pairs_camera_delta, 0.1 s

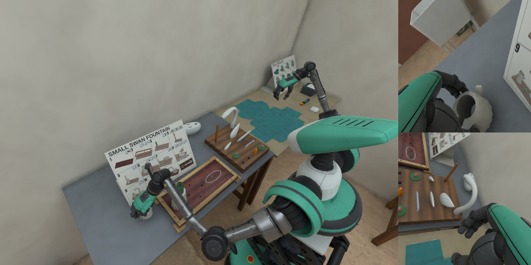R 506 -215 1180, -3 74 67, -100 1 -6, 31, tips 15 23 125, 23 69 125, 6 70 125, -10 40 66, -21 39 60. L -254 356 886, -4 74 67, 78 -40 48, 55, tips 15 -11 125, 24 -82 125, 6 -80 125, -10 -40 61, -21 -39 55. Base. Camera 889, 4 -74 -67

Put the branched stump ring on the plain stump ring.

R: position x=+1 y=+0 z=+0 grip=-1 thumb thumb_x=+0 thumb_y=+0 thumb_z=+0 index index_x=+0 index_y=+0 index_z=+0 middle middle_x=+0 middle_y=+0 middle_z=+0 ring ring_x=+0 ring_y=+0 ring_z=+0 little little_x=+0 little_y=+0 little_z=+0 | L: position x=+11 y=-25 z=-19 rotation rx=-0.3 ry=+4.4 rz=+4.0 grip=-15 thumb thumb_x=+1 thumb_y=-13 thumb_z=-1 index index_x=-1 index_y=+6 index_z=-1 middle middle_x=+0 middle_y=+7 middle_z=-2 ring ring_x=+0 ring_y=+0 ring_z=-2 little little_x=+0 little_y=+0 little_z=-1 | base forward=+0 left=+0 turn_left=+0.0
